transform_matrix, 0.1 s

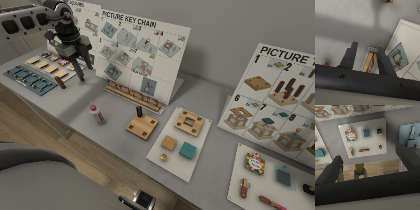R 379 -270 265, 0 0 -100, 0 -100 0, 110. L 427 514 105, 0 0 -100, 100 -2 0, 40. Base. Head 25 50. Camera 110 33 462, 58 27 -77, 42 -91 0
right matrix: 1.000 0.000 0.000 0.379 0.000 -1.000 0.001 -0.270 0.000 -0.001 -1.000 0.265; gripper: 0.110
left matrix: 0.021 1.000 -0.005 0.427 1.000 -0.021 -0.005 0.514 -0.005 -0.005 -1.000 0.105; gripper: 0.040
base: 0.000 0.000 0.000
head: 0.436 0.874

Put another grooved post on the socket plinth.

right matrix: 1.000 0.000 0.000 0.379 0.000 -1.000 0.000 -0.270 0.000 0.000 -1.000 0.265
left matrix: 0.013 1.000 0.003 0.437 1.000 -0.013 -0.001 0.564 -0.001 0.003 -1.000 0.105
head: 0.435 0.874
